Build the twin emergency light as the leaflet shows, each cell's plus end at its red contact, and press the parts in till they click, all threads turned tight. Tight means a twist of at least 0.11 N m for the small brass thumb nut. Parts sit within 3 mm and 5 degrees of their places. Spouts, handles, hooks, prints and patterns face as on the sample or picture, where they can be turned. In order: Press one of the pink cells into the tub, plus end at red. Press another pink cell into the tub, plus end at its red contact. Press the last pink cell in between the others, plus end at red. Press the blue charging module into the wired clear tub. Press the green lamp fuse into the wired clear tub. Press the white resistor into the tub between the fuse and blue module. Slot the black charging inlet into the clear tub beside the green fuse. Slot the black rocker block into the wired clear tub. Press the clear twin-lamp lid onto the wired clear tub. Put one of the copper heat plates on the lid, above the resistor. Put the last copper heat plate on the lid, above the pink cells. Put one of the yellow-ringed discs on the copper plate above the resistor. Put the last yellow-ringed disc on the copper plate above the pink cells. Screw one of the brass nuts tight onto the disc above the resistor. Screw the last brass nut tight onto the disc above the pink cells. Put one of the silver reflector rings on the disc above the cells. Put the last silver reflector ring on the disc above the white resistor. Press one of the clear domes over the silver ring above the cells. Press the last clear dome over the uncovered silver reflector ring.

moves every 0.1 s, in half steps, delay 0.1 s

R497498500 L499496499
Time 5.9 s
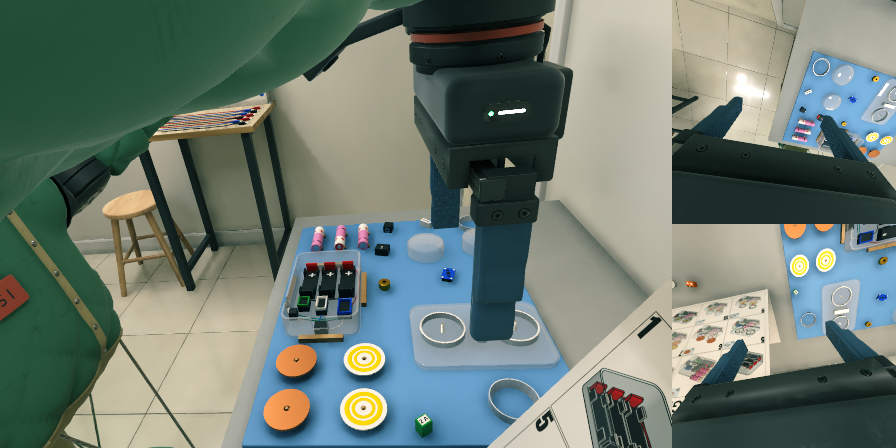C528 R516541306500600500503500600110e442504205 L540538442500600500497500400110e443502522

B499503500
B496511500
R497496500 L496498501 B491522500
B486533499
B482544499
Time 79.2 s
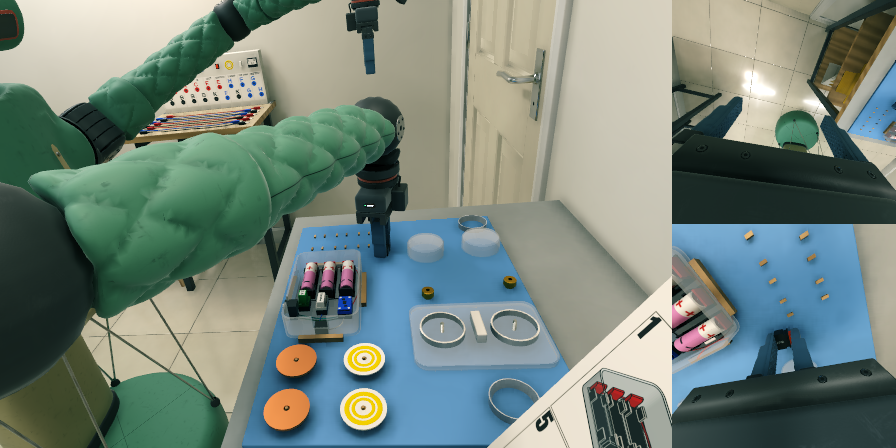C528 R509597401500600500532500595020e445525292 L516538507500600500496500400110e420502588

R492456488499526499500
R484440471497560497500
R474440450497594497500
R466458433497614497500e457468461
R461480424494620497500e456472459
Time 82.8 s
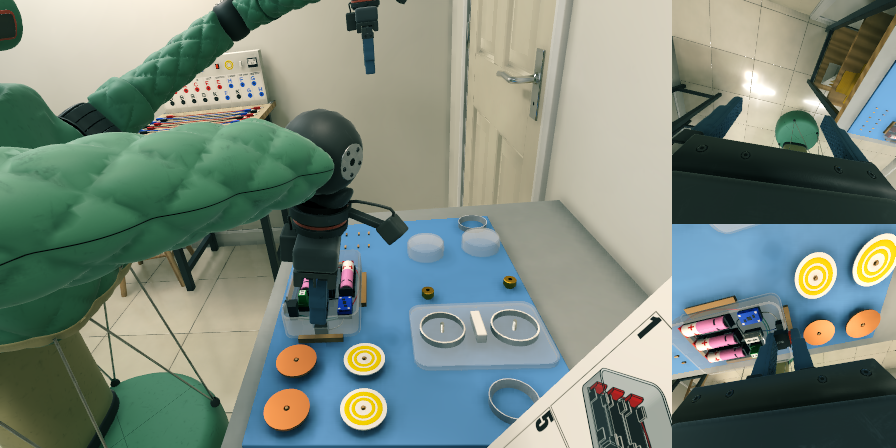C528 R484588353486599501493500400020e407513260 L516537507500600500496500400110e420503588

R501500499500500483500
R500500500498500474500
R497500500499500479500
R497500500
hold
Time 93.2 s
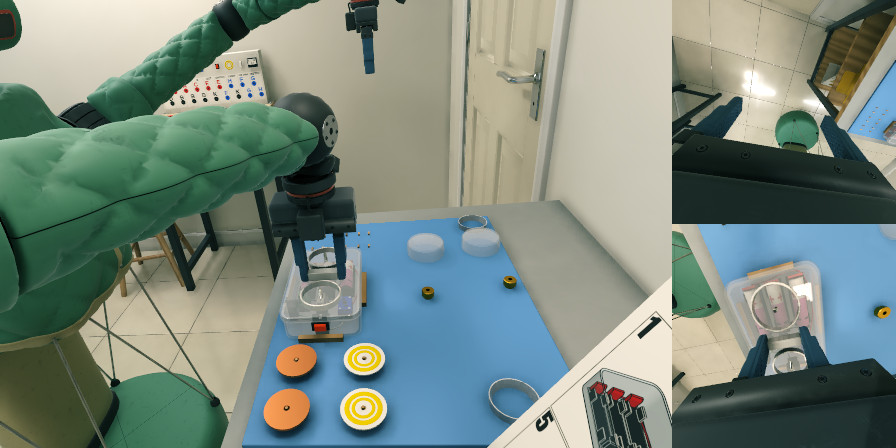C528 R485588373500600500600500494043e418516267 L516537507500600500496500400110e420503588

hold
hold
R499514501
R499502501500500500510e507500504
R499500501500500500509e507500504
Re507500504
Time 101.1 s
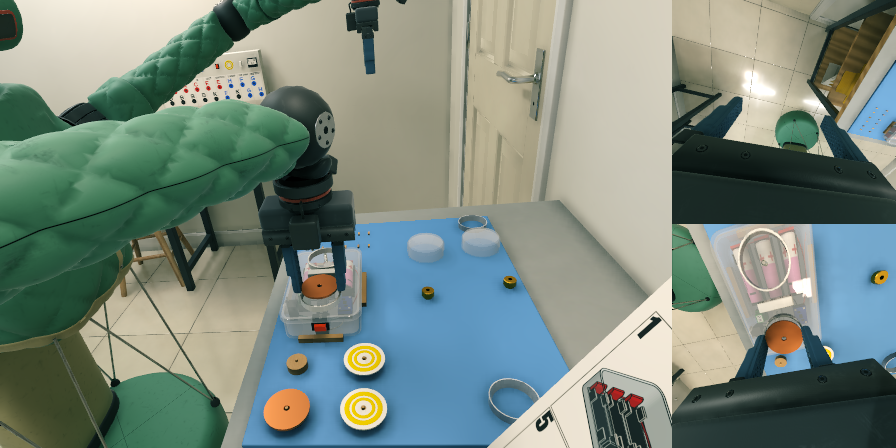C528 R485584361500600500600500494048e409517260 L516538507500600500496500400110e420503588

R499504499
R497504500
R497504500
R497504500
hold
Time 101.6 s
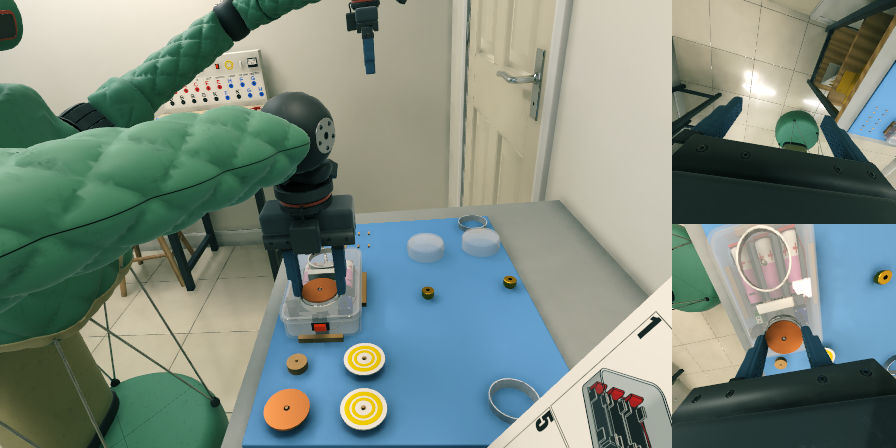C528 R485585361500600500600500494048e410518260 L516538507500600500496500400110e420503588

hold
R499498501500500500510
R500498500500500500509
hold
hold
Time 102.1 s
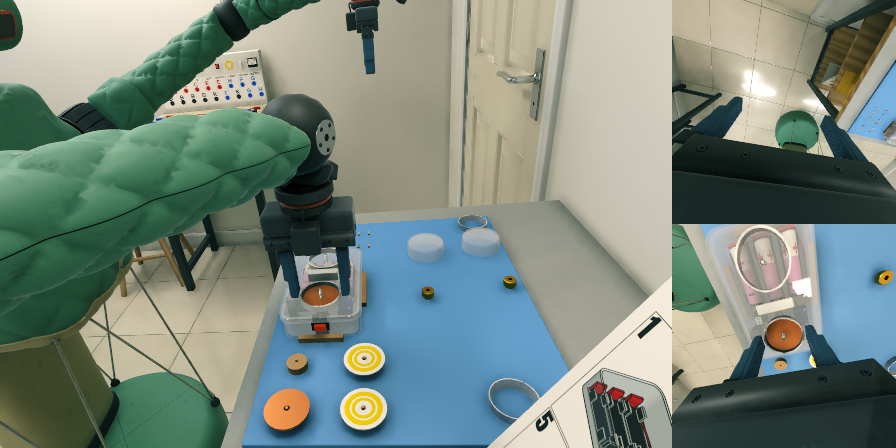C528 R485586361500600500600500494057e410518260 L516538507500600500496500400110e420503588

R497496500
R496482498
R496466496500500500505
R491466476
R486478450e467506476
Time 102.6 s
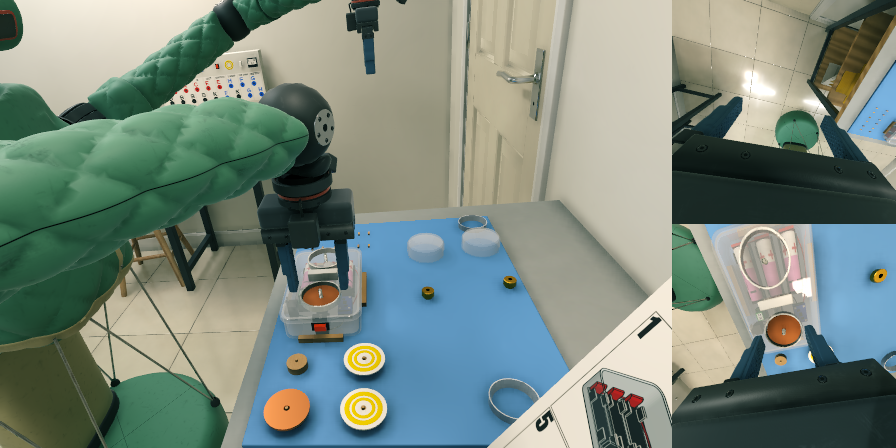C528 R485582360499600500600501494061e409517260 L516538507500600500496500400110e420503588

R477494414e440522457
R471504387e421540446
R465522373e410552442
R467534375e412556448
R474532406e436544464
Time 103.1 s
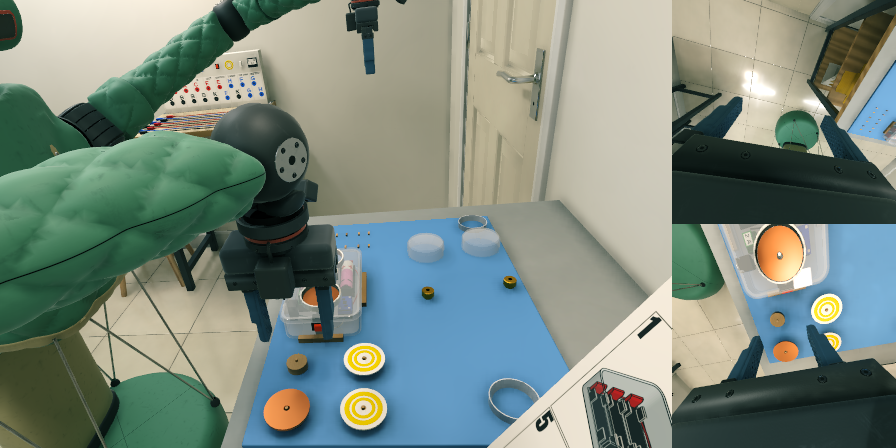C528 R478583335500600500600500494062e391524248 L516537507500600500496500400110e420503588

R482524437e462530481
R491514473e489514494
R496508493e503504500
R499502501
hold
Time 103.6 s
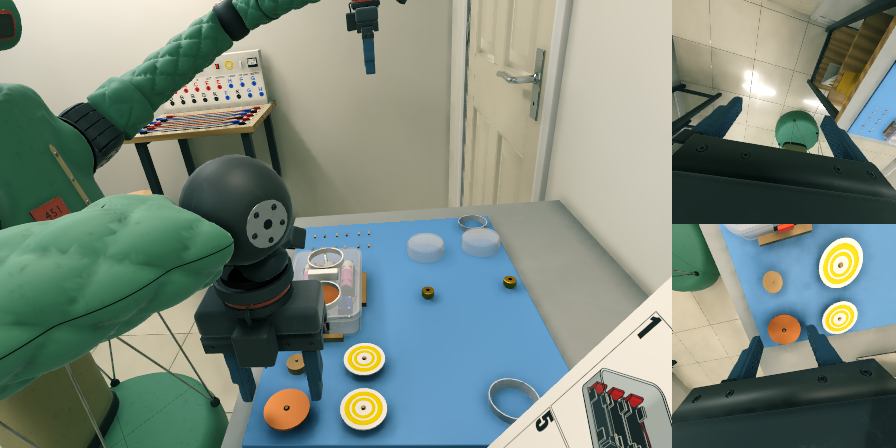C528 R476589324499600500600501494062e379532242 L516538507500600500496500400110e420503588

hold
hold
R499498501
R498496504
hold
hold
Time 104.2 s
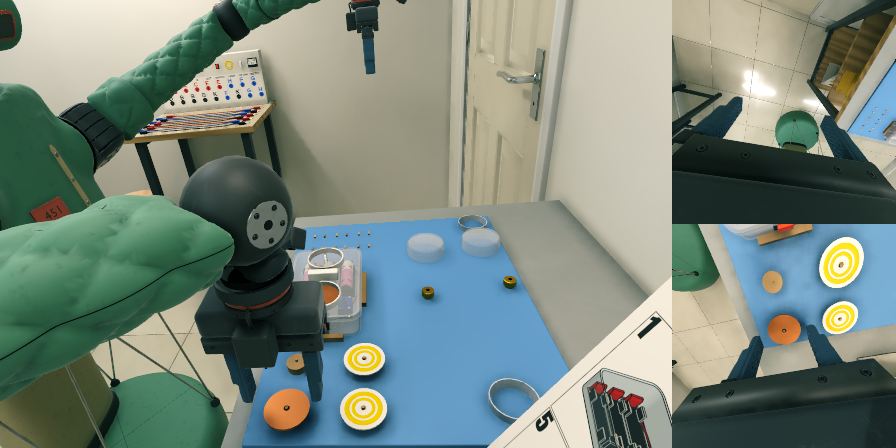C528 R476589324499600500600501494062e379532242 L516537507500600500496500400110e420503588

hold
R499510501
R499522501
R497528500
R497522500
R497514500
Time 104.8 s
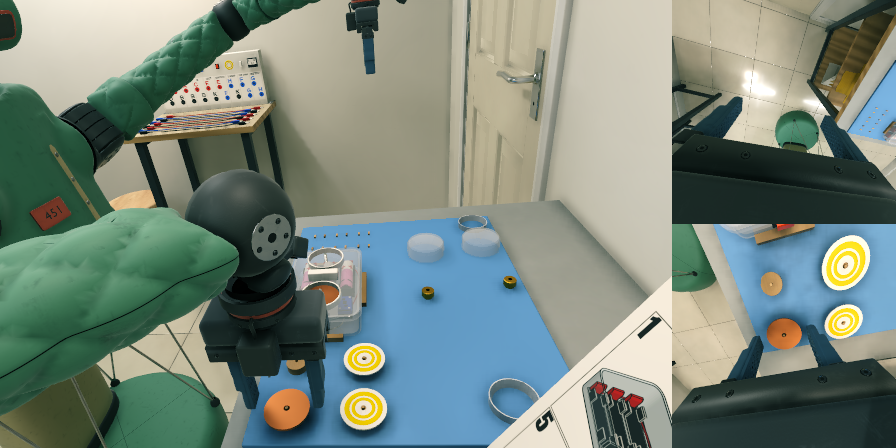C528 R476594324499600500600501494062e380533242 L516538507500600500496500400110e420503588

R499504501500500497460
R499500501500500497460
R499498501500500500460
R499498501500500500460
R499498501500500500490
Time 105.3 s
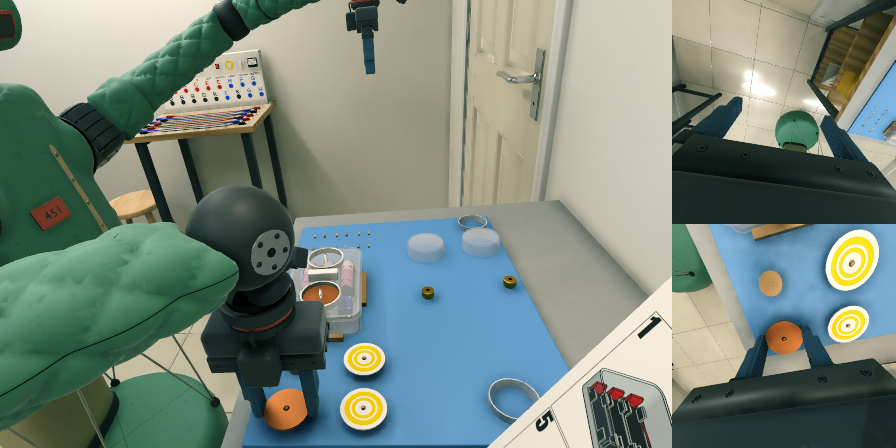C528 R475595324500600500600500494048e379534241 L516537507500600500496500400110e420503588

R499498501500500500490
R499498501500500500490
hold
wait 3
R499478501
R498458507
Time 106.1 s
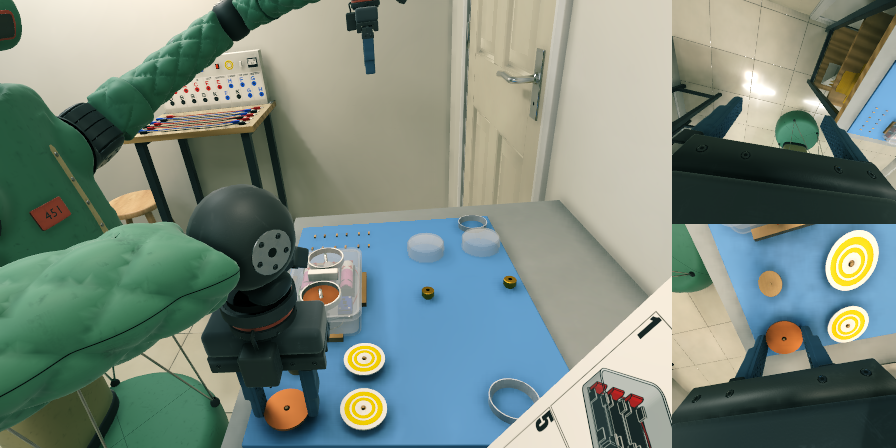C528 R476594324500600500600500494048e379534241 L516538507500600500496500400110e420503588

R504434527e529466516
R507430551e550456527
R513444584e573448539
R518472609e593454549
R521490621e603454559
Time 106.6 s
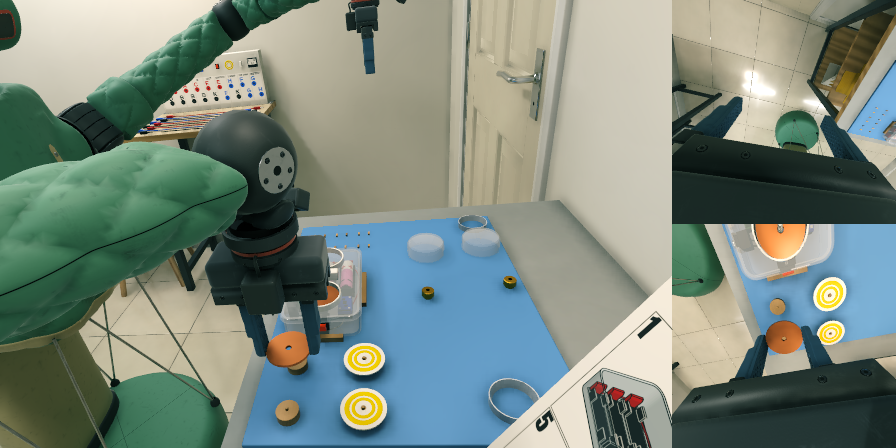C528 R478582336500600500600500494048e386526245 L516537507500600500496500400110e420503588

R521496624e606460565
R519498622e604466569
R518500621e601470572
R519502619e600470579
R518504609e590476577
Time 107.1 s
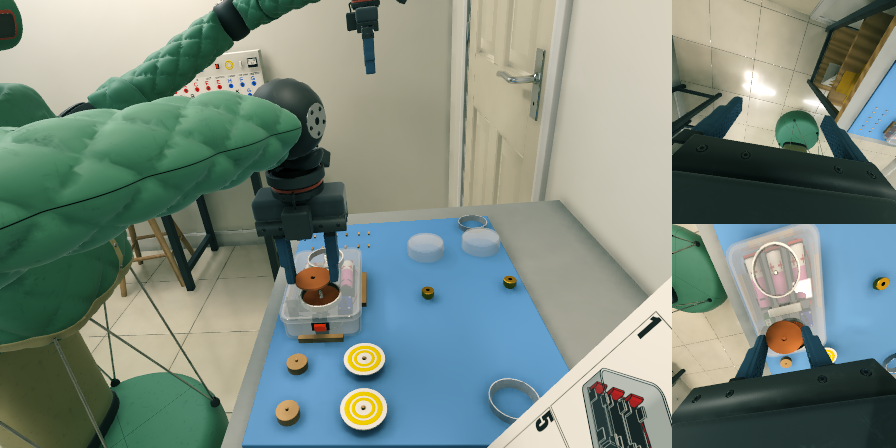C528 R483582367500600500600500494048e410516261 L516537507500600500496500400110e420502588

R515502585
R508500558
R502498526
hold
hold
